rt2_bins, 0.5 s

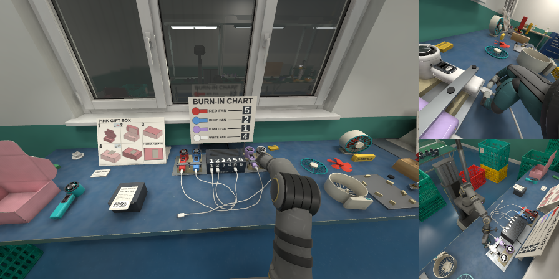R 614 -227 44, 49 -2 -87, 0 -100 3, 2, tips 13 28 91, 15 48 93, 6 38 53. Base. Camera 28 154 618, 85 -4 -53, -4 -100 0

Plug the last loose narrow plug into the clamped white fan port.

0 132 130 128 128 128 114 255 128 128 128 128 128 128 128 128 128 128 128 128
